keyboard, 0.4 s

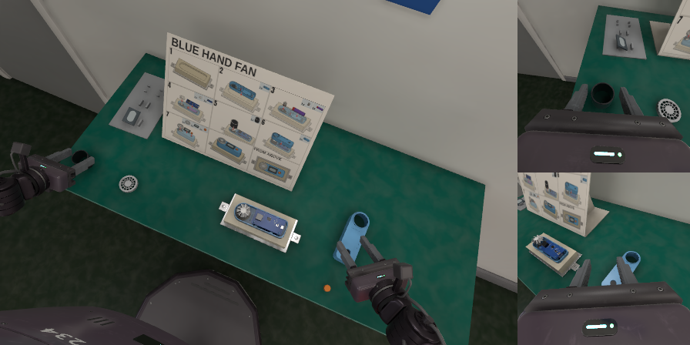R 259 657 97, -19 57 80, 97 0 22, 48. L -447 734 335, 27 62 74, 94 0 -34, 59. Base. Camera 776, 6 92 38, 100 -6 0

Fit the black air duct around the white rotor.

L> f1 x19
